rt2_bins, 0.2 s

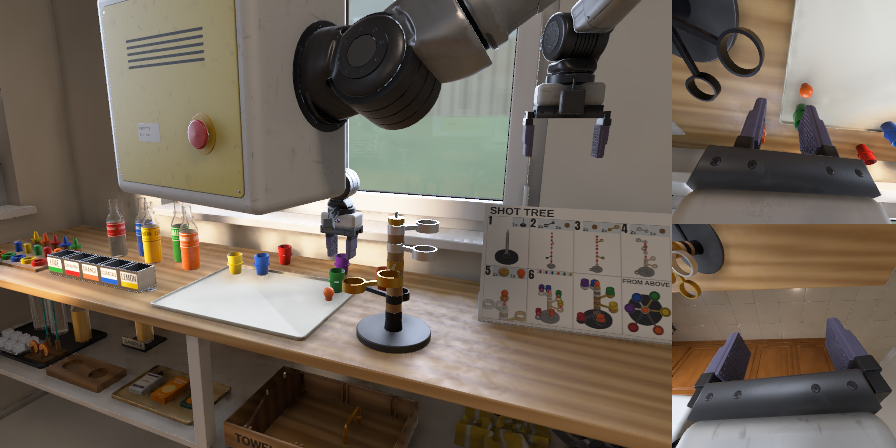R 397 -364 1238, 0 0 -100, 34 -94 0, 94. L 461 130 956, 0 0 -100, -13 99 0, 42. Base. Camera -432 -508 1294, 78 58 -23, 59 -81 0

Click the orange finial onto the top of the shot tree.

0 128 128 128 128 128 128 0 135 151 93 128 129 135 142 128 128 128
